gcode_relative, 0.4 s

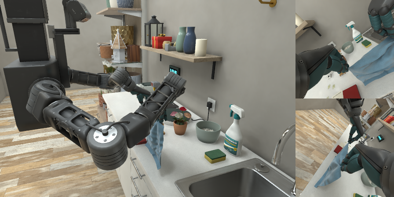R 488 -242 1178, 3 0 -100, 3 100 0, 0, tips 14 40 125, 22 50 126, 4 50 126, -12 47 121. L 484 -60 1165, 13 -1 -99, -99 2 -13, 0, tips 15 -43 125, 22 -52 126, 3 -43 123, -13 -47 122. Base. Camera 134 -1006 1571, 34 88 -33, 93 -36 0

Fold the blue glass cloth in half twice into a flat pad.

T1 G91 G1 X25.4 Y-5.4 Z-57.8 A-0.4 B-6.7 C0.1 S0.5
T2 G91 G1 X22.6 Y-5.0 Z-53.6 A-0.2 B-9.8 C-1.5 S0.0
